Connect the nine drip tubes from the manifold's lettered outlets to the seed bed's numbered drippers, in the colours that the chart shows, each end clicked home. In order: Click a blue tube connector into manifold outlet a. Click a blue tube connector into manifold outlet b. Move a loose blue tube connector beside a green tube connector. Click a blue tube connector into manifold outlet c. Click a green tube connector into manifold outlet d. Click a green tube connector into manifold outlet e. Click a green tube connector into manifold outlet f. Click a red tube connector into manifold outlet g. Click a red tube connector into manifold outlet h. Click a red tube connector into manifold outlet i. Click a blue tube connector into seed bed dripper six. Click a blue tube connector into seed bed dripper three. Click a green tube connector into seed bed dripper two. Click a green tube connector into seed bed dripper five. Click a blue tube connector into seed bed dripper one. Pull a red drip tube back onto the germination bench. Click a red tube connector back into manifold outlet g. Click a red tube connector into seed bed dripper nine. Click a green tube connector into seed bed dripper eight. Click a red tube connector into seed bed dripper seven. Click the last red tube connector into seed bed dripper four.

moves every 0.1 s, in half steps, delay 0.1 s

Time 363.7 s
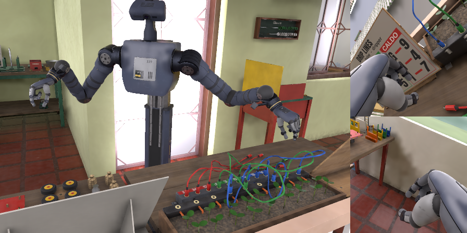C518 R341597569505592461416483448015t515525624i515568626m506543574r490540566l479539559e365610662 L628612532533594493452523585015t515474624i516431626m506457574r490460566l478461560e582595629

L492564510520514474500e489504520
L493566506520514472500e487508514
L493568504518512473500e487512507
L493564504518512473500
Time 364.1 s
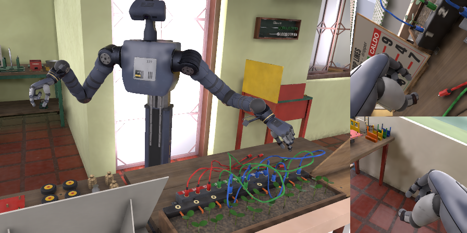C518 R341597569505592461416483448015t515525624i515568626m506543574r490540566l479539559e365610662 L627626534551586502466518592015t515474624i516431626m506457574r490460566l478461560e579596633

L494556502520514474500
L496546501518512475500
L498534499515510477500
L498524501512508482500
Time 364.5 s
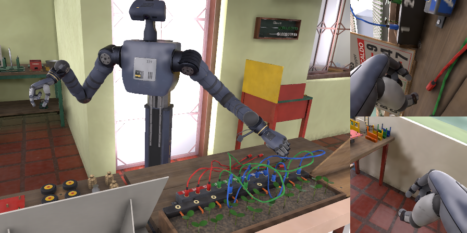C518 R341597569505592461416483448015t515525624i515568626m506543574r490540566l479539559e365610662 L627637534568573507478511597015t515474624i516431626m506457574r490460566l478461560e577599633

L498510501508506490500
hold
hold
L500520500
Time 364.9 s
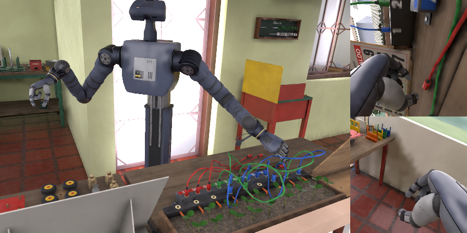C518 R341597569505592461416483448015t515525624i515568626m506543574r490540566l479539559e365610662 L626639535573568508482507598015t515474624i516431626m506457574r490460566l478461560e576599633

L499538502
L499540502
L500532500
L500524500
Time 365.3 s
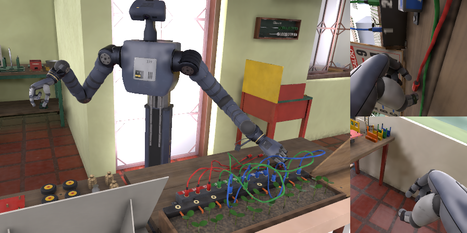C518 R341597569505592461416483448015t515525624i515568626m506543574r490540566l479539559e365610662 L626646535573568509482507598015t515474624i516431626m506457574r490460566l478461560e574602633

L498518501
L500514500t503500500
L502512501t505500501
L502512501t504496501i500507500
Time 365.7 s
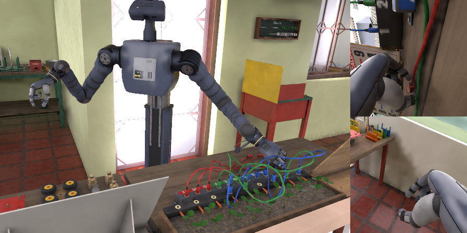C518 R341597570505592461416483448015t515525624i515568626m506543574r490540566l479539559e365610662 L626648535573568508482508598015t511474624i515431626m506457574r490460566l478461560e572604632

hold
Lt505494500i501508499
Lt505492500i501510499
Lt505492500i501510499
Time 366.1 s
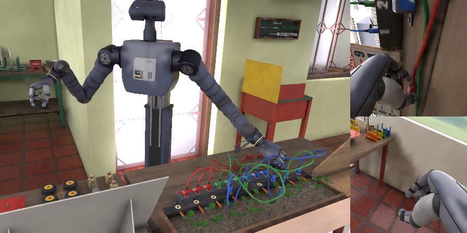C518 R341597570505592461416483448015t515525624i515568626m506543574r490540566l479539559e365610662 L626648534573568508482508598012t510472625i515434626m506457574r490460566l478461560e572604632

Lt504493500i501510499
Lt504493500i501511499
Lt504493499i502512498
Lt504493500i502512498
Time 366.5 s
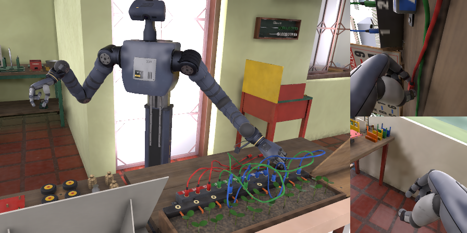C518 R341597570505592461416483448015t515525624i515568626m506543574r490540566l479539559e365610662 L626648534573567507482508598003t511465625i515438628m506457574r490460566l478461560e572604632

Lt504497499
Lt504493498i503515496m500500499r500500499l501500499
Lt504488496i503520494m500500497r500500497l501500497
Lt504486495i504522492
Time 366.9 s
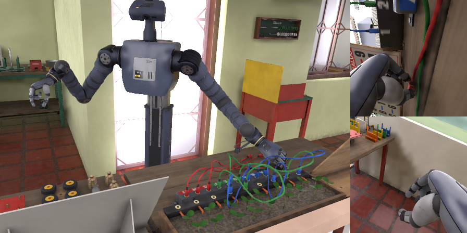C518 R341597570505592461416483448015t515525624i515568626m506543574r490540566l479539559e365610662 L626648534573567507482509598001t512464625i515439628m506456574r490460565l479461559e572604632

Lt504486495m500500497r500500497
Li504522493m500500497r500500497l500500498
Lm500500497l500500498
Lm500500497r500500497l500500498
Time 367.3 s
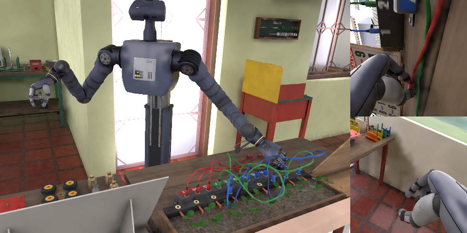C518 R341597570505592461416483448015t515525624i515568626m506543574r490540566l479539559e365610662 L626647534574567507482509598000t513463624i516440628m506456570r490460561l479460556e572604632

Lm500500497r500500497l501499498
hold
Lm500500497r500499498l500499498
Lt502486496i503523492m500500497l500500498
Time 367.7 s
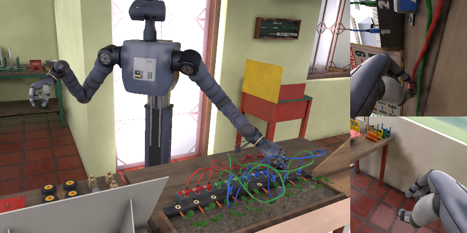C518 R341597570505592461416483448015t515525624i515568626m506543574r490540566l479539559e365610662 L626647534574567507482509598000t513463624i516440628m506456566r491460558l479460553e572604632

L502504506500498508500t503483494i504526490l500499498
L500488506498496515500t504482494m500499498r499499499l500499499
L485464506495496522500
L468442504492496525500t503483495i503519494r499499499l500499499
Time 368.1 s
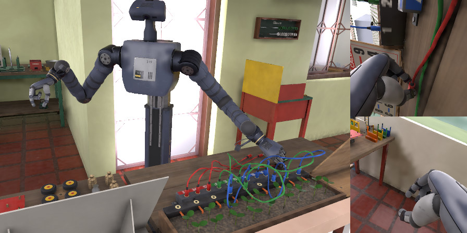C518 R341597569505592461416483448015t515525624i515568626m506543574r490540566l479539559e365610662 L626646535568573507480509598001t512465625i516443627m506456563r490459557l479459551e573603633

L445440504491496527500t503488497i502513496r500499499e513476519
L428446502489494528500r500498499e502488516
L419456499489494528500t504484495i502514495
L414464496491494527500t504480493i502514495
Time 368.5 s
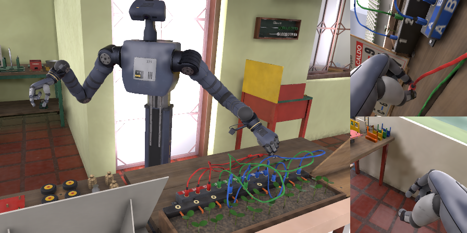C518 R341597569505592461416483448015t515525624i515568626m506543574r490540566l479539559e365610662 L612634535552586503474512596003t512468626i516445626m506455563r490457556l478458551e576598637

L412470494491494527500t505478493i503514495
L409474493489494528500t505477492i503515494
L408476489489494528500t505476492i503516494
L409478485489494528500e482526480
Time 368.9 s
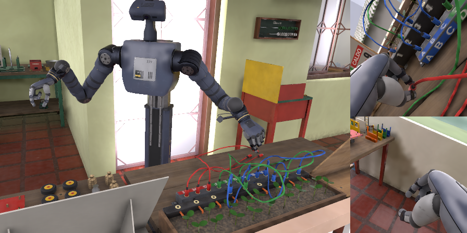C518 R341597569505592461416483448015t515525624i515568626m506543574r490540566l479539559e365610662 L591628534533594497468514594002t511468625i518446626m506455563r490457556l478458551e571602637

L410482482489494528500t506476492
L410484482491494527500t507480494i500513495
L412484480491494527500t507487496i499511496
L411482476489494528500t507488497i499511496
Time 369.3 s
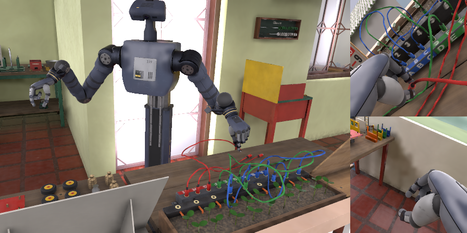C518 R341597569505592461416483448015t515525624i515568626m506543574r490540566l479539559e365610662 L570624530513599490460514591001t511465625i517443627m506455563r490457556l478458551e566609632

L412484474489494528500t506487496l500501501
L414486471489494528500m500500501r500500501
L413484469489492528500t502486496
L415484467489492528500e455530454
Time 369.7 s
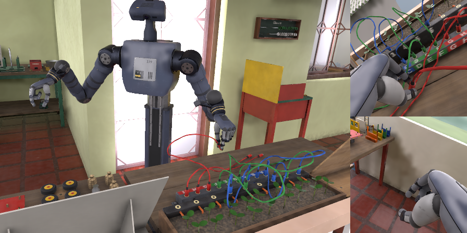C518 R341597569505592461416483448015t515525624i515568626m506543574r490540566l479539559e365610662 L550620523493598482453513587002t515465625i516442627m506455563r490457556l478459551e558617623

L414484465488492526500
L416484462488492526500
L419484459488490526500
L420482457488488526500e459514453
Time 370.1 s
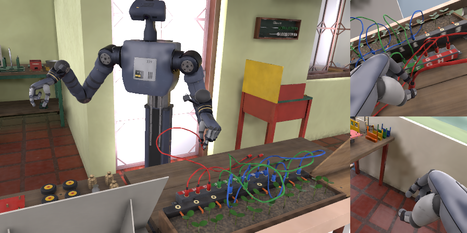C518 R341597569505592461416483448015t515525624i515568626m506543574r490540566l479539559e365610662 L531617515475593472445510583002t514465625i515442627m506455564r490457557l478459552e546623612

L421482453488488524500e468508450
L423482450487486522500e474506447
L424480448487482522500e474502441
L429478444489480520500t501487496i502513496e472498435
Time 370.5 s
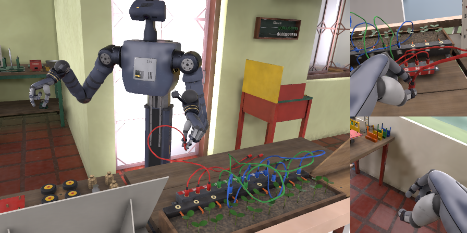C518 R341597569505592461416483448015t515525624i515568626m506543574r490540566l479539559e365610662 L513612504463584460435507575002t514465625i515442627m506455564r490457557l478459552e538626601

L432476439490478517500e472492425
L435476434491476515500e468486419
L442476429493474512500e465478414
L447474425494474510500e467470407
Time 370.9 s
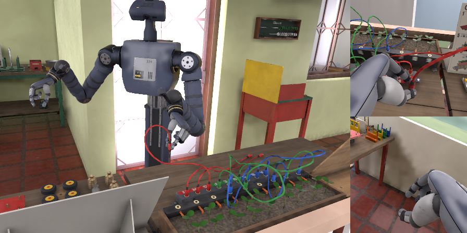C518 R341597569505592461416483448015t515525624i515568626m506543574r490540566l479539559e365610662 L498607489462576448422503562002t513465625i515442627m506455564r490457557l478459552e531624585

L458474420494472508500e469464407
L471476415495472505500e470456409
L484480409497472503500t501486496i502514496e470450417
L498484407497470503500t502484495i503516495e477446421
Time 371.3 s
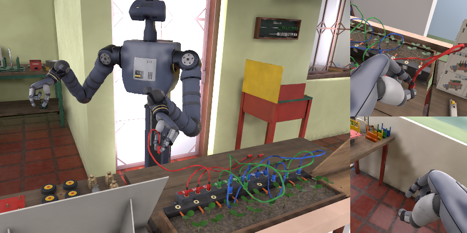C518 R341597569505592461416483448015t515525624i515568626m506543574r490540566l479539559e365610662 L490601471470572438410501544002t513465625i515442627m506455564r490457557l478459552e524616564

L515496409497470503500t502483494i503518494m500500499r500500499e477450436
L528508412499472502500t503482494i504521493e480454447
L537524420499472502500t503480493i503522492e492454453
L545540428500470500500t504479492i503523491l500499499e494458460
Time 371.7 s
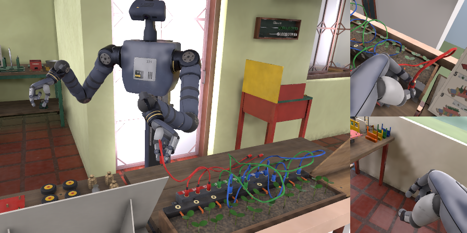C518 R341597569505592461416483448015t515525624i515568626m506543574r490540566l479539559e365610662 L494601450484571431403500522000t512464624i518442627m506455563r490457556l478459551e518605549

L548556438500470500500t505480493
L542568449501470502500
L531570463500470500500i504522492
L518564475500472500500
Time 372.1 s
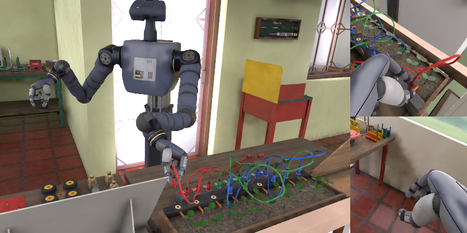C518 R341597569505592461416483448015t515525624i515568626m506543574r490540566l479539559e365610662 L504614437501571429400500499000t511464624i516442627m506455563r490457556l478458551e514597542

L509552487500474500500
L505538495500478500500
L501522498500488500500
L500508500t506480493i502521492
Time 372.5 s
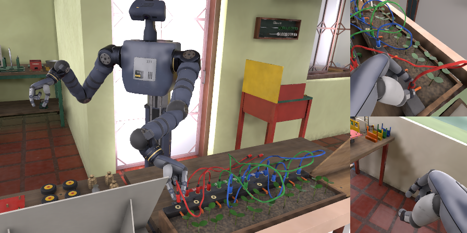C518 R341597569505592461416483448015t515525624i515568626m506543574r490540566l479539559e365610662 L506623434514571430402500481000t511464624i517442627m506455563r490457556l478458551e505588537

Lt506486496i501516495
Lt506489497i501512496
hold
Lt504487496i502513496l501501501
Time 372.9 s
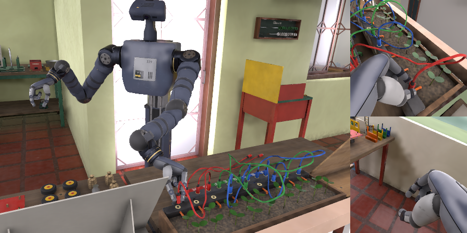C518 R341597569505592461416483448015t515525624i515568626m506543574r490540566l479539559e365610662 L506624434514571431402500481001t513465625i515442627m506455563r490457556l478458551e504587537

Lt502487496m500500501r500500501
hold
hold
hold
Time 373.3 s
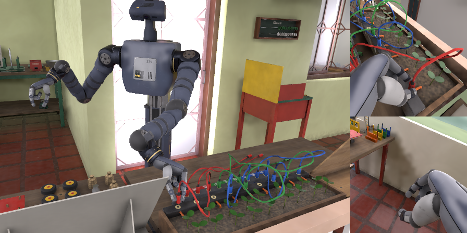C518 R341597569505592461416483448015t515525624i515568626m506543574r490540566l479539559e365610662 L506624434514571431402500481001t514465625i515441627m506455564r490457557l478459551e504587537

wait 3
L502502499500512500500
L504502501500524500500
L507502502500530500500t501487496i502514496
L506498500500530500500t501488496
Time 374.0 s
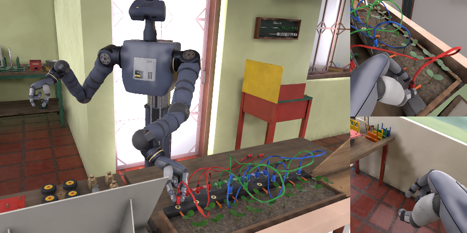C518 R341597569505592461416483448015t515525624i515568626m506543574r490540566l479539559e365610662 L506624434508571430401500489001t514465625i515441627m506455564r490457557l478459552e508592539

L504500499500530500500
L502500499500530500500
L502500501498518501500
hold
